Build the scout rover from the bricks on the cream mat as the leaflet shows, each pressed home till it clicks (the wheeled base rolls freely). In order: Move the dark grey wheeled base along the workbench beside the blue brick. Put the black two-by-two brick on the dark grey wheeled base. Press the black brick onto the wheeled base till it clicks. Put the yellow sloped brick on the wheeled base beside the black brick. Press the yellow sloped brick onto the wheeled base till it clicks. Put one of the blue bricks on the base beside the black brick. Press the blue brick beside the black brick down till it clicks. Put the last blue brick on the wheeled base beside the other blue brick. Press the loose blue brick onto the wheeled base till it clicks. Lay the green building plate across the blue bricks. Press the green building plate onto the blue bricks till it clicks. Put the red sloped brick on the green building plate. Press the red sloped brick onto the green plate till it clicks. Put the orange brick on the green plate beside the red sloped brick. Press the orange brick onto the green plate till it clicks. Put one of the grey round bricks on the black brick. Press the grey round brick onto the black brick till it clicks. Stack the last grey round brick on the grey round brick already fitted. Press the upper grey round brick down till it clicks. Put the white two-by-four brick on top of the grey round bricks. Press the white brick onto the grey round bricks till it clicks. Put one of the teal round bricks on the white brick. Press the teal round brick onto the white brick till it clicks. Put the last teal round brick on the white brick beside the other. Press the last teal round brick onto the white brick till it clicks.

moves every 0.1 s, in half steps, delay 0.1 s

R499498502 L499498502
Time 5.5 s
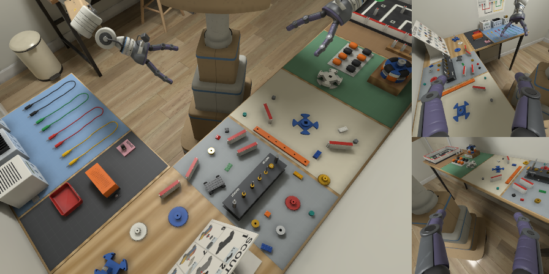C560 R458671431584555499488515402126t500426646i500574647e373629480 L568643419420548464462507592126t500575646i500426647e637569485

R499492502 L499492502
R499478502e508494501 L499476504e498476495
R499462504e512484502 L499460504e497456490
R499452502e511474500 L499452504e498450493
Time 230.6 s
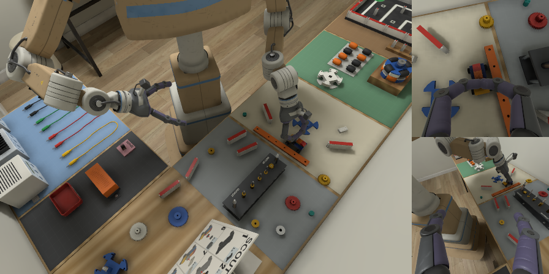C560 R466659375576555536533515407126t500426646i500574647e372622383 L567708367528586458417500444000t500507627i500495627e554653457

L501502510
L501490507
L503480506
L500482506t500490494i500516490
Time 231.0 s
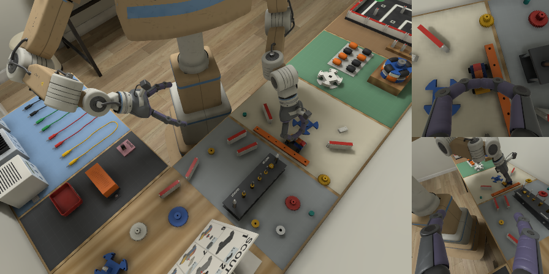C560 R466659374575555536533516407126t500426646i500574647e372622383 L567706368528587459417500444000t500507628i500496629e556653457

Lt500489493i500517488
L500496503i500518488
Li500518487
hold
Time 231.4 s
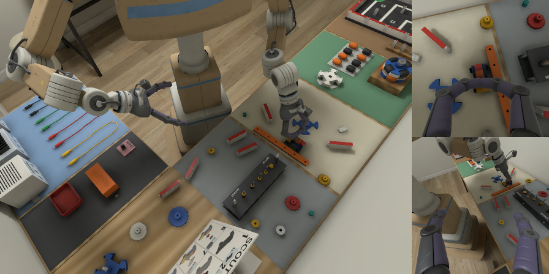C560 R466659374576555536533516407126t500426646i500574647e372622383 L567705368528587459417500444000t500507629i500496629e557653458

hold
L506488503t500494495i500512491
L514476506t500507500i500494498
L541474511500506500500t500521501i500477501
L573482517499512501500t500522502
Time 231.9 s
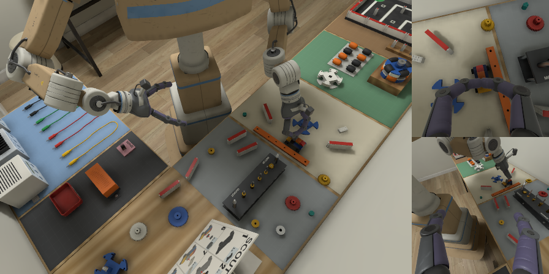C560 R466659374576555536533516407126t500426646i500574647e372622383 L571701369527587459416500446008t500515629i500490628e558653459

L598490523497516500500t500518503i500478503
L611500528497518497500t500508502i500489501
L618506533499518499500
L618512533499518499500e493494452
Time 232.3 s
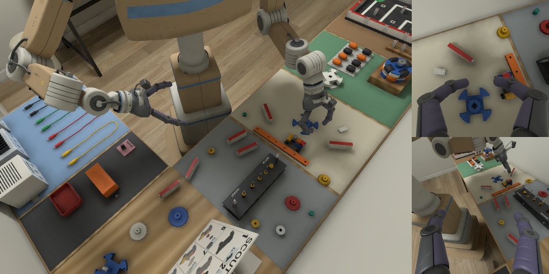C560 R466658374576555536533516407126t500426646i500574647e372622383 L591701373523586455410500456045t500532632i500471631e546654459

L605524531499518499500t500499499e528492457
L591536527499516499500t500498498
L562538519497512500500i500501500
L527534508
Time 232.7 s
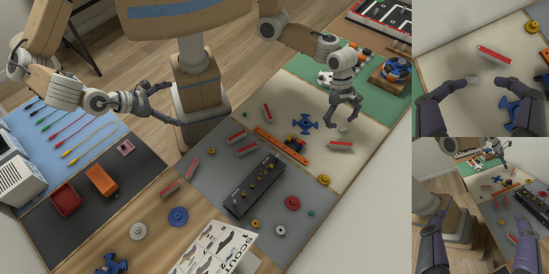C560 R466658374575555536533516407126t500426646i500574647e372622383 L612709379516586451405500469044t500531630i500470631e554652452

L507522505500502500500
hold
hold
hold
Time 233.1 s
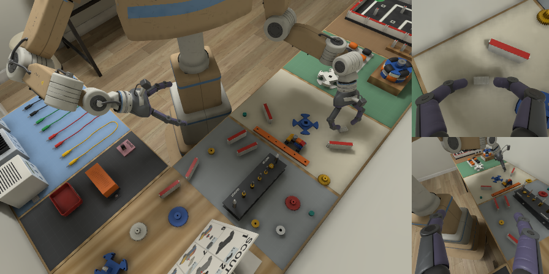C560 R466659374575555536533516407126t500426646i500574647e372622383 L613712379515586451405500470043t500530630i500470631e555652452

L499504501
L499512501
L500518500499502499500
L500522500
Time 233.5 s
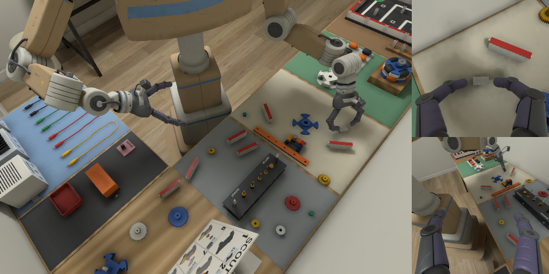C560 R466659374575555536533516407126t500426646i500574647e372622383 L613716379515585450404500470043t500530630i500471631e556652453

L501518501
L500512503
L500506503
hold
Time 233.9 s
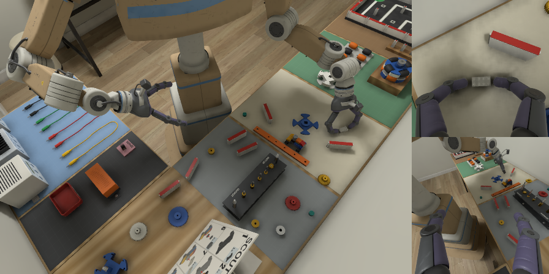C560 R466659374575555536533516407126t500426646i500574647e372622383 L613718379516585450404500470043t500530630i500471630e557652453

hold
hold
Lt500494500i500505500
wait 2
Lt500497500i500505500
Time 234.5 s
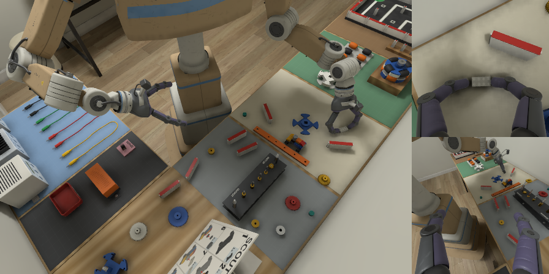C560 R466659374575555536533516407126t500426646i500574647e372622383 L614718379516585450405500470034t500525630i500474630e557652453

hold
Lt500503500i500504500
Li500504500
Li500504501
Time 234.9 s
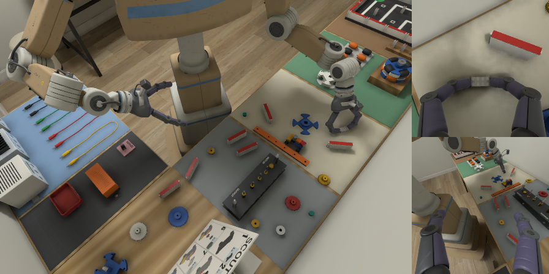C560 R466659374575555536533516407126t500426646i500574647e372622383 L614718379516585450405500470032t500526629i500478630e557652453

Li500504501
Li500504501
L496500501i500505500
Li500505500
Lt500497500i500502499
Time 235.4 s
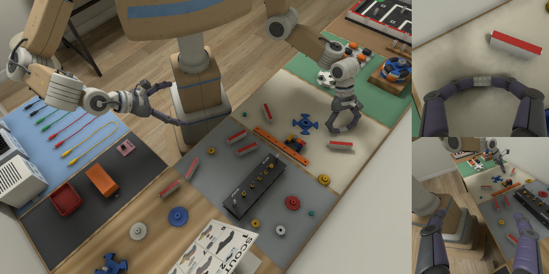C560 R466659374575555536533516407126t500426646i500574647e372622383 L614718379516585450405500470029t500527630i500482631e557652453

Lt500493499i500505498
Lt500490497i500510495
Li500512494
Lt500491497i500513494
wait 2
L499482501
